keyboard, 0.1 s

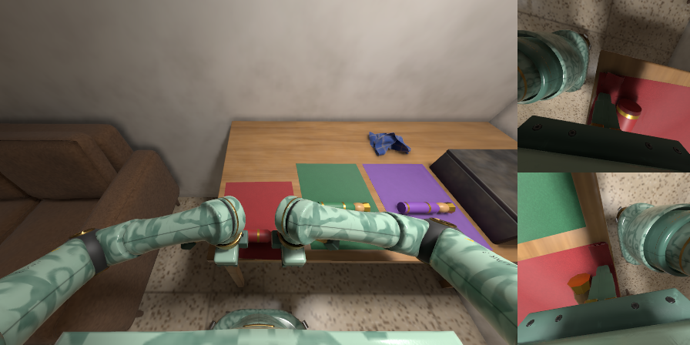R 77 513 142, 0 100 0, 0 0 -100, 0. L -71 513 144, 0 100 1, 1 -1 100, 0. Base. Head 0 50. Camera 527, 0 77 64, 100 0 0

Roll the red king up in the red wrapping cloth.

R> a1 s4 z2 L> r1 s5 z2
